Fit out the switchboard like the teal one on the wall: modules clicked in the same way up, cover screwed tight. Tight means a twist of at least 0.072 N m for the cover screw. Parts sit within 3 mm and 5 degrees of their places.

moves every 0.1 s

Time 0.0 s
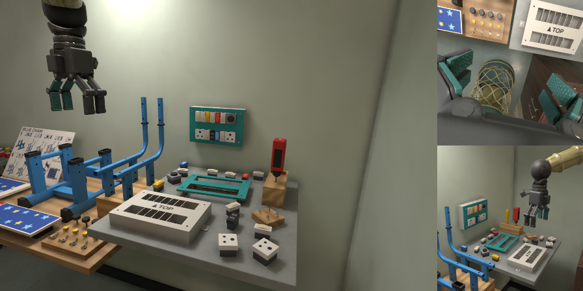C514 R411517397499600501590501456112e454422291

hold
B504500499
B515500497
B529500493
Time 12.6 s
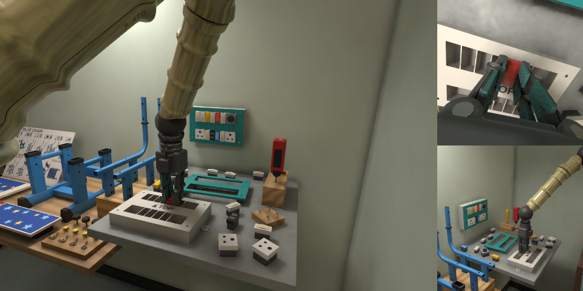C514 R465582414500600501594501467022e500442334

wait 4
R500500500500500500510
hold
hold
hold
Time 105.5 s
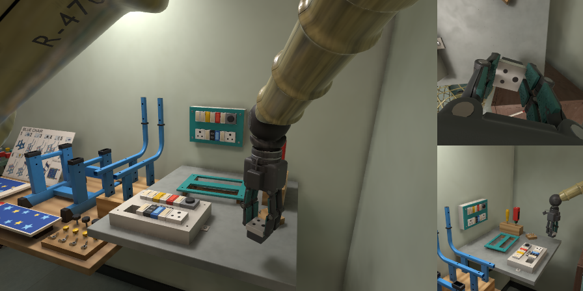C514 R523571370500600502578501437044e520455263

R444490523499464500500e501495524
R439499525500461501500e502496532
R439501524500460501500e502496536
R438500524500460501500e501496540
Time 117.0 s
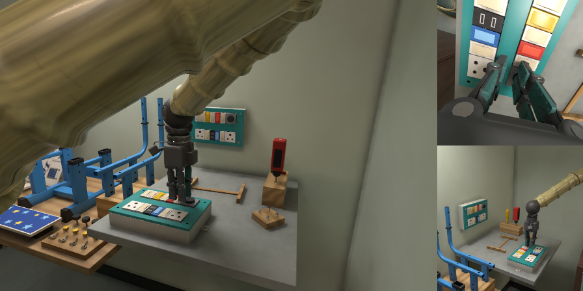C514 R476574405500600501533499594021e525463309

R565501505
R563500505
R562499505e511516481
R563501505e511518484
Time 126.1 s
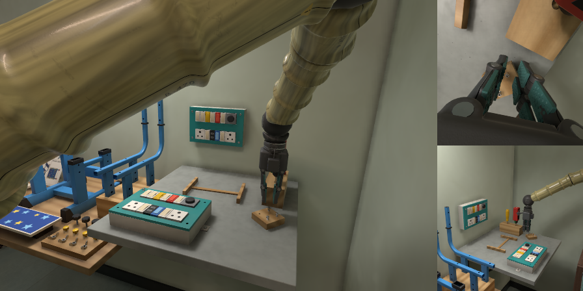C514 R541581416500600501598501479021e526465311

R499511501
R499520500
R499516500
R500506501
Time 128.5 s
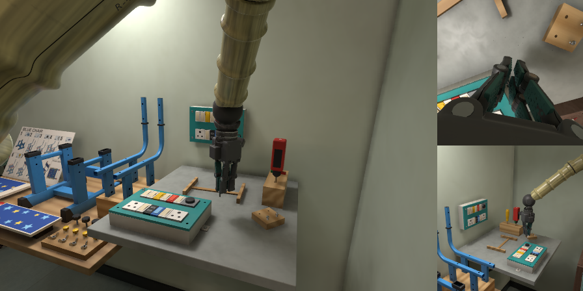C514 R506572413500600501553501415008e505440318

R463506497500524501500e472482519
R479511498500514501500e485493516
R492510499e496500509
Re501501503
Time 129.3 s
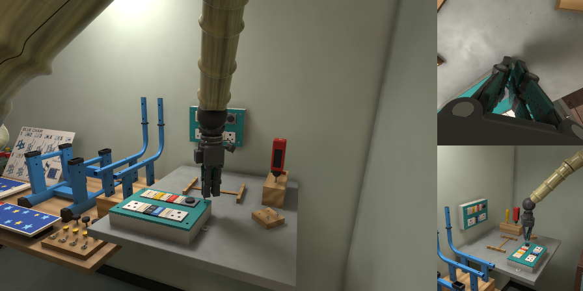C514 R495576412500600501531501405008e496435325

hold
R500500500
R500502500
R501504500
R500505500
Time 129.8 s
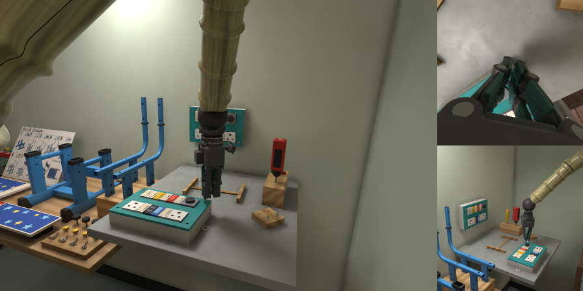C514 R495577412500600501531501405008e497435325

R500505501
R499506500
R500506500
R500505500
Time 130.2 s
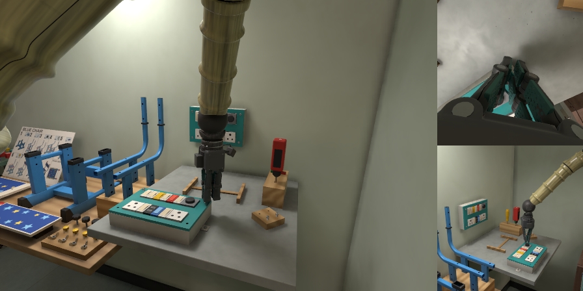C514 R495579412500600501531501405008e497436327

R500504500
Re502504502
R500500500
hold
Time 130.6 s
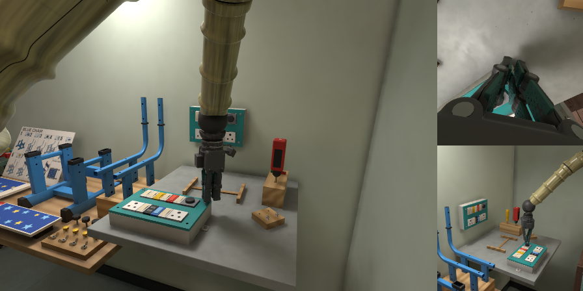C514 R495579412499600501531501405008e497436327

hold
hold
hold
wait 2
R499499500
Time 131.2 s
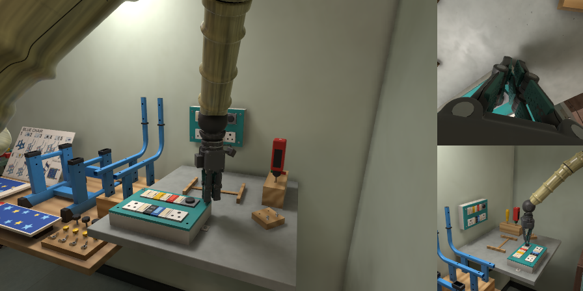C514 R495579412500600501531501405008e497436327

R499498500
hold
hold
R499502501
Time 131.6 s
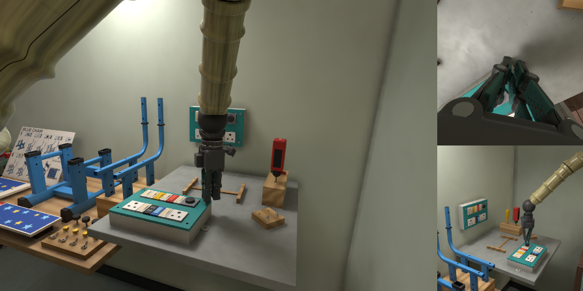C514 R495579412500600501531501405008e497436326

R499505501
R499505500
R500503500
hold
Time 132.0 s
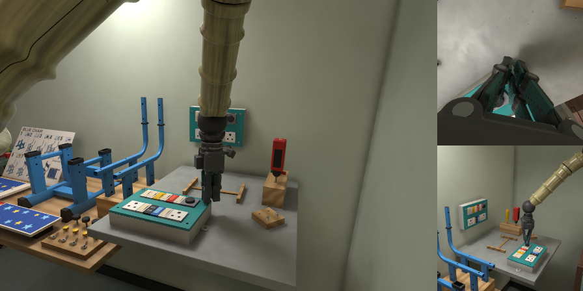C514 R495580412500600501531501405008e497436328

hold
R500500500
hold
hold
hold
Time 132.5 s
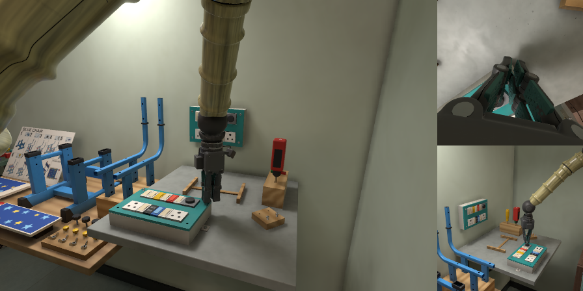C514 R495580412500600501531501405008e497436328

R500500500500500500511
hold
hold
hold
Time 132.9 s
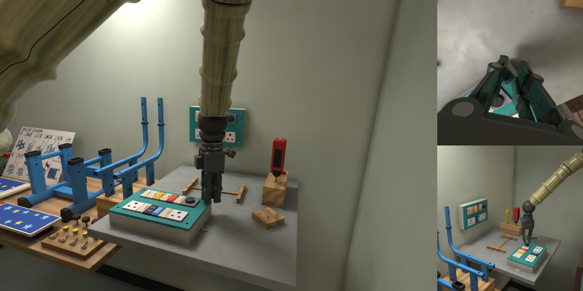C514 R495580412500600501531501405019e497436328

R500498501
R503489500
R511480498
R529484495500500500503e512503479
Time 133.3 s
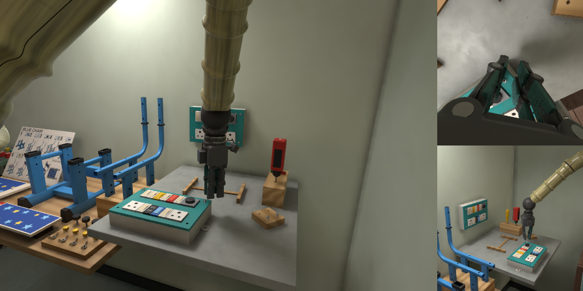C514 R498575412500600501531501405019e497435324

R546494493e522512480
R556501493e525517481
R558502493e524518483
R557500492e522518484
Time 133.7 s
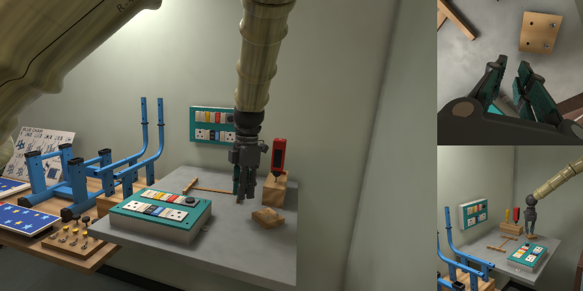C514 R522575409499600501531501405022e507442315

R556500492e520518486
R555504493e519519490
R551508494e518519493
R537513495e514517499
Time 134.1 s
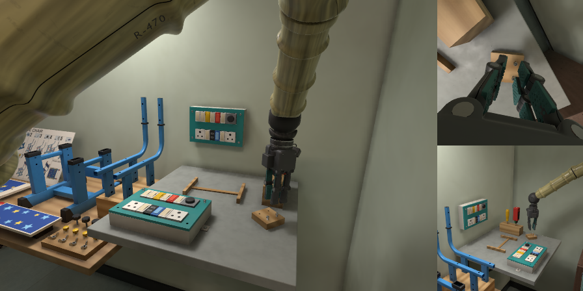C514 R545577406499600501531501405022e516450310

R522516497e509513503
R509510499e504507504
R502503500e501502502
Re500499501
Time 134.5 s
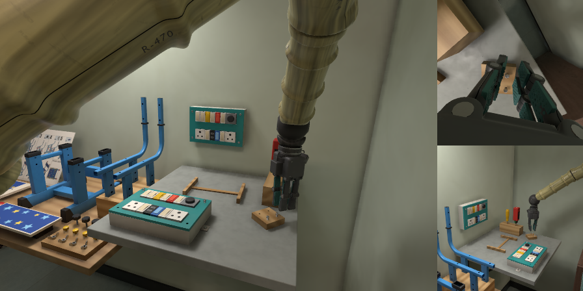C514 R549581405500600501531501405022e519454311

hold
R499501501
R499511501
R500519500
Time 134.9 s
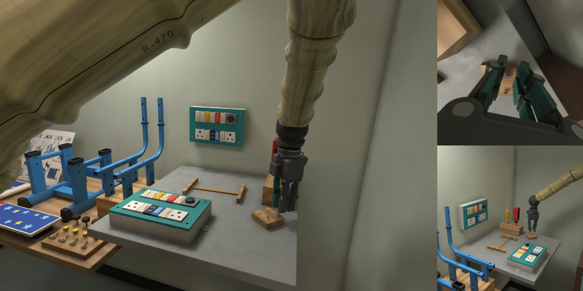C514 R549584405500600501531501405022e519454312

R500516500
hold
hold
R498499500500500499485
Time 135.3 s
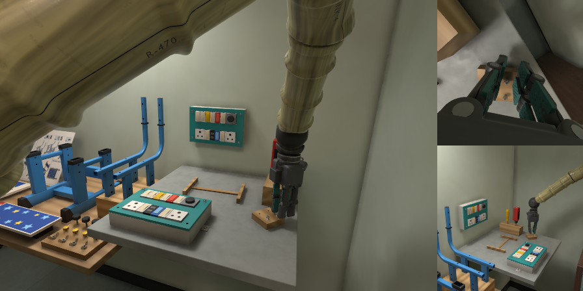C514 R549587405500600501531501405022e520456314

R499500500
hold
hold
hold
hold
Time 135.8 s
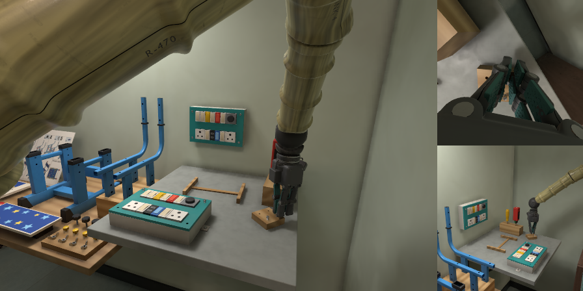C514 R549587405501600501531501405008e519455314

R499484500500500500497e499496491
R495469499500501500500e494488485
R479464493500504500500
R461471486500507500500
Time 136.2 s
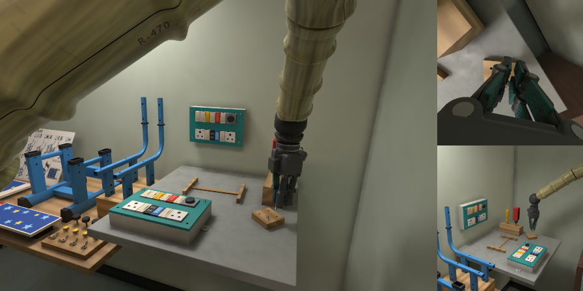C514 R548579405501600501530501405008e516450309

R448483482500508500500e476468487
R443493480499510500500e475471492
R442500479499510501500
R441501479499510501500
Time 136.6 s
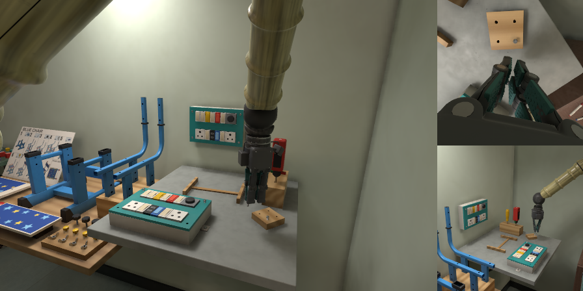C514 R523573396501600501515501401008e505437305

R440500479500511501500e468472502
R440499479500511500500e467474503
R442500479499510500500
R445502480499509501500
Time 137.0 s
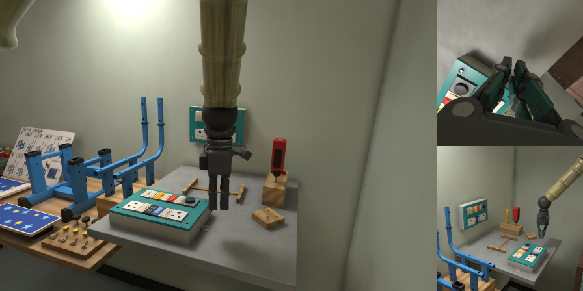C514 R497572386501600501500501400008e490424307

R459507486500507501500
R474512491500505501500
R489510496
hold
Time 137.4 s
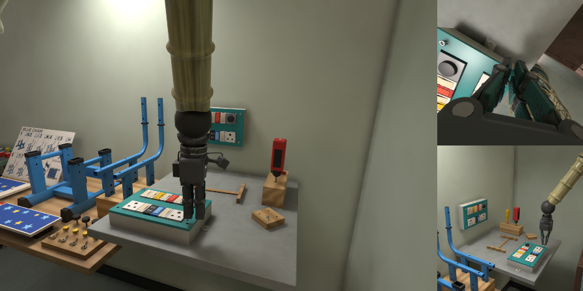C514 R485576382501600501492501400008e481420312

hold
hold
hold
R500502500
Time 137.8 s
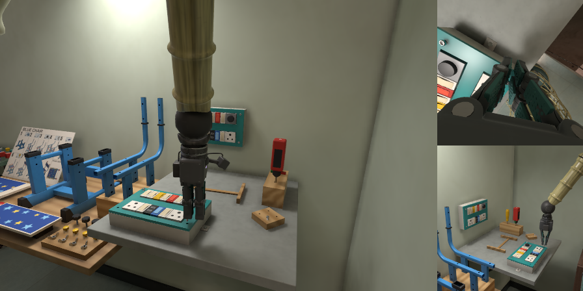C514 R485576382500600501492501400008e482420312

R500504500e504503502
R499505500
R499505500
R500506500
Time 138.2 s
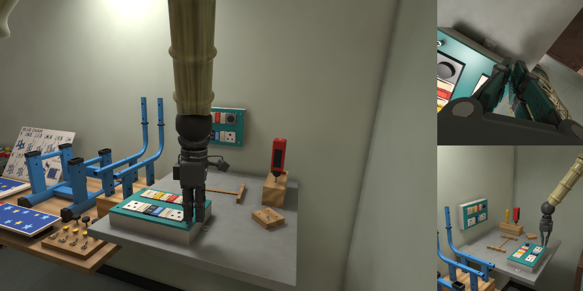C514 R485578382500600501492501400008e483421313

R500506500
R500506500
R500505500
hold
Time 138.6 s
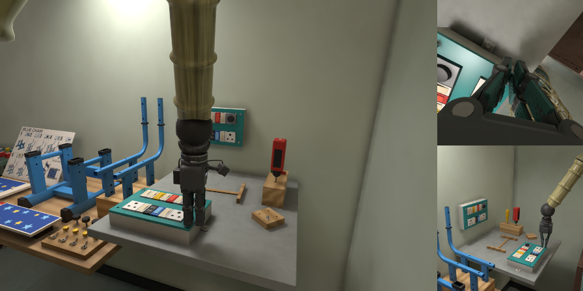C514 R485581382500600501492501400008e483422316

R500501500
hold
hold
R500500500
hold
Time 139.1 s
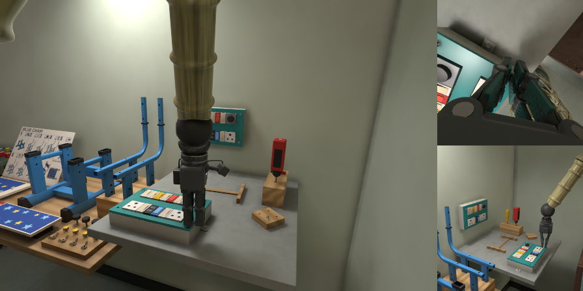C514 R485581382500600501492501400008e483422316

hold
hold
R500500500500500500510
hold
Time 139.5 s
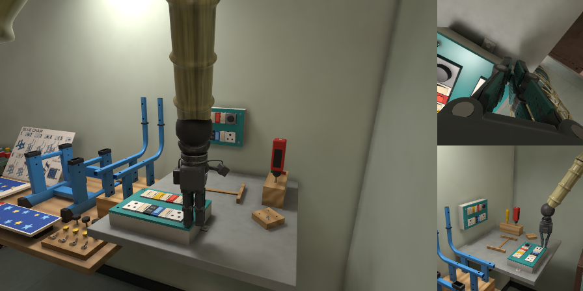C514 R485580382500600501492501400011e483422316

hold
hold
R501496501500499500500
R505486502500496500500
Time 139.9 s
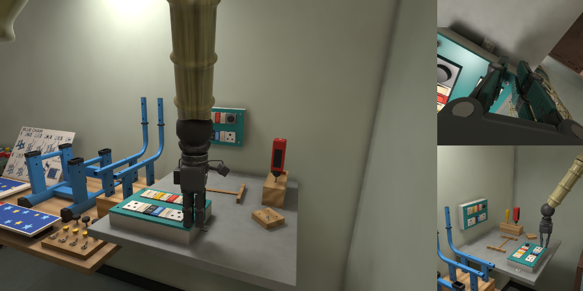C514 R485580382500600501493501400018e483422315

R514480506500488500503
R532486513500474500500e536519473
R548496520500463500500e552534476
R556502523500458500500e555542480
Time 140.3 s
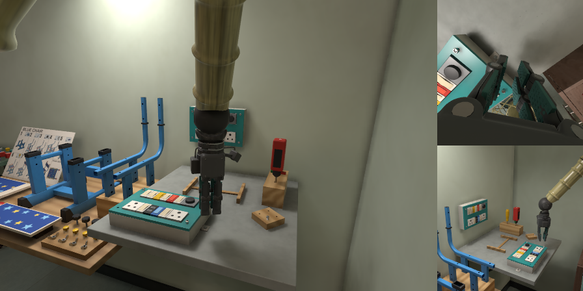C514 R498574387500600501528501404021e497429304

R555501523500457499500e550544483
R553499523500457499500e544543487
R553500523500457499500e538542493
R554505523500457500500e534541498
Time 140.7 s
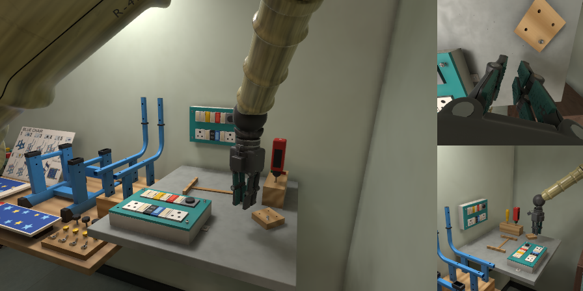C514 R521574397500600500580500440021e517448298

R549510520500462500500e527537503
R534514515501473499500e519529506
R519515509501483499500
R507509505
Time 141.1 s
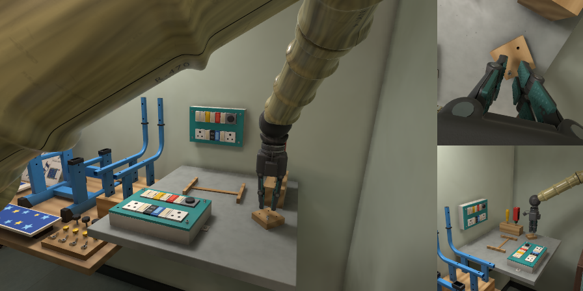C514 R537580404499600500598501478021e526461300

hold
hold
hold
hold
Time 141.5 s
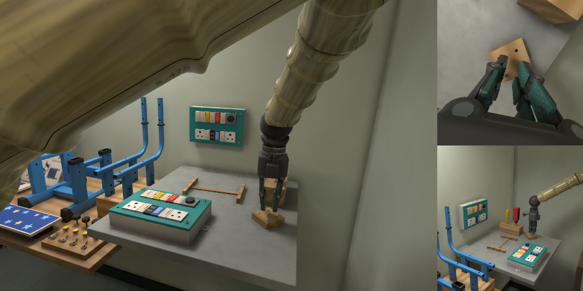C514 R538581404500600501598500479021e526462301

R499511500
R498520500
R499517500
hold
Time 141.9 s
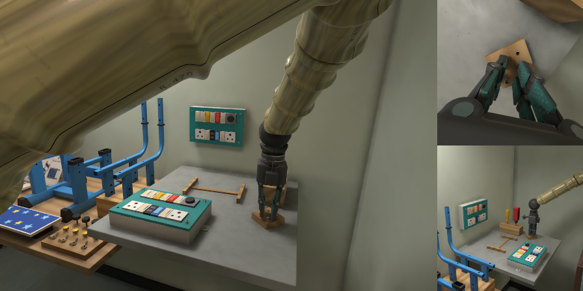C514 R538587404500600501598500479021e527463303

hold
R498499501500499500486
R499500501
R500500500500500500500
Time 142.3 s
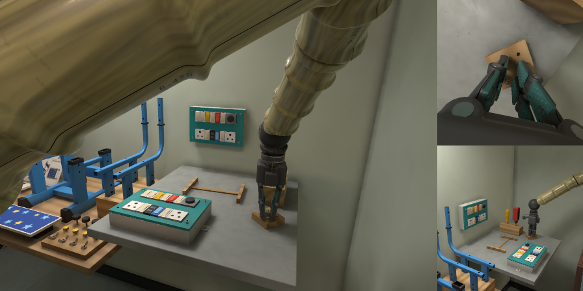C514 R537587404500600501598500480018e527464303

hold
R499499500
hold
R499500501500500500497
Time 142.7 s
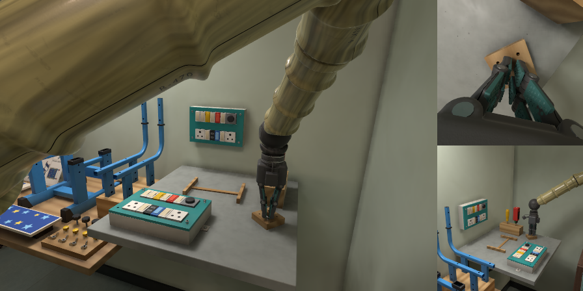C514 R538587404500600501598500480008e527463303

hold
hold
R499483500e498495492
R494467500500499500500e495489486
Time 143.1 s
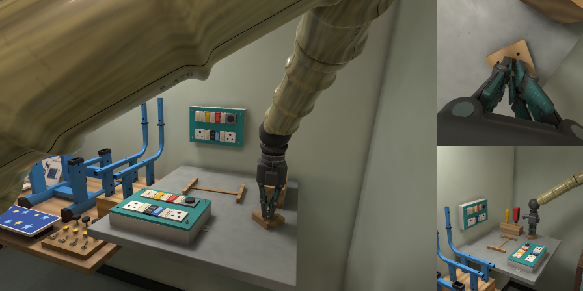C514 R538585404500600501598500480008e527463302

R475464499500493500500e492484487
R456472499500487499500e490483492
R444485501500483499500e490485499
R437495501500481500500e490487507
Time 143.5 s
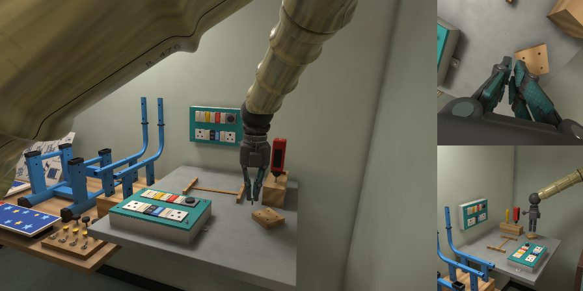C514 R521573404501600501600499496008e523456298

R435500500499481501500e490489512
R435500500499481501500e491490514
R435500500500481501500e490491517
R435500500500480501500e489490520
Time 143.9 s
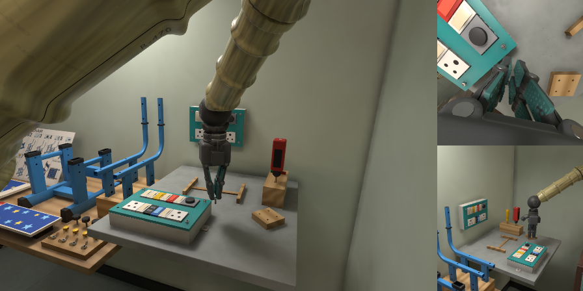C514 R494572404500600501597499524008e518450305

R435501500500480501500e488491524
R435501500500481501500e487492526
R435501500500481501500e485492529
R434500501500480501500e482491532
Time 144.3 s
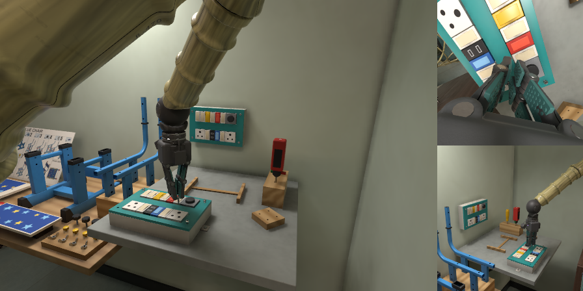C514 R466573403500600501586499551008e511446316

R434500501500480501500e480492535
R434501501500481501500e478493537
R435501500500481501500e477494538
R439501500500482501500e476496537
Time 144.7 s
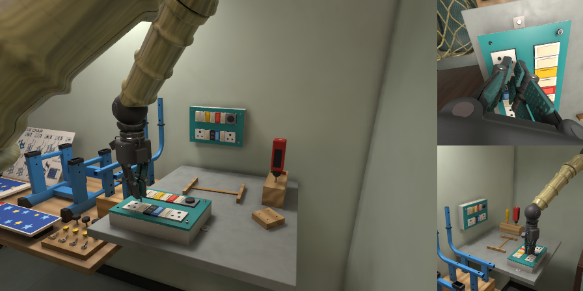C514 R438573403501600501568499573008e501441332

R454507500500486501500e481500532
R471512501500491501500
R486510501
hold
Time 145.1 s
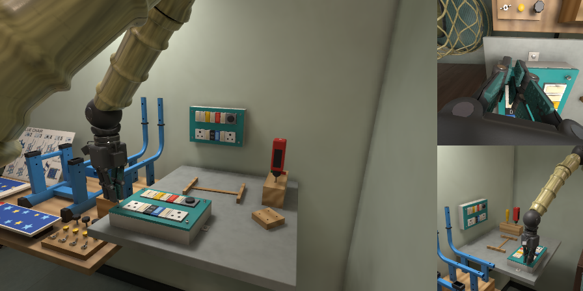C514 R424576403500600500557499582008e493441343

hold
hold
R500500500
R500502500
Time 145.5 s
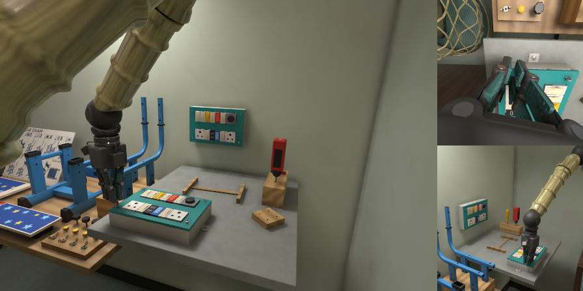C514 R424576403500600501557500582008e494441343

R500504500
R500505500
R500505500
R499505499
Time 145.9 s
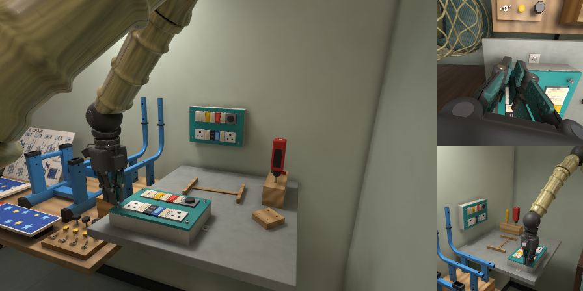C514 R424578403500600501557500582008e494442344

R499506499
R500506500
R500505500
R499503499
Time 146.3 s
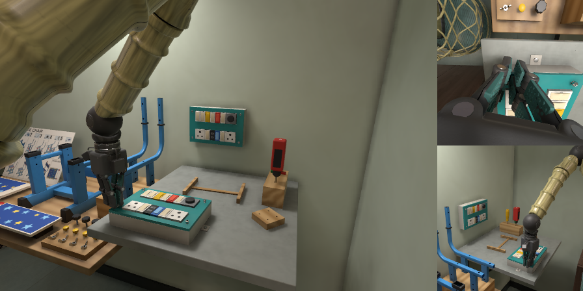C514 R424581403500600501557500582008e493442346

R500500500
hold
hold
hold
